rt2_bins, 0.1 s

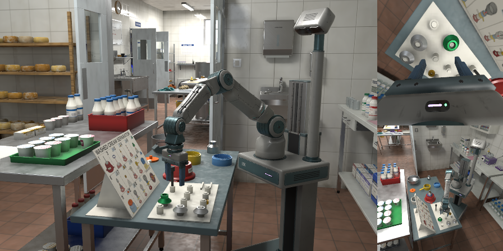R 655 144 123, -1 -1 -100, 25 -97 1, 74. Base. Camera 1249 1442 609, -44 -88 -18, -89 45 0

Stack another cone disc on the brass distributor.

0 131 144 123 128 128 128 84 128 128 128
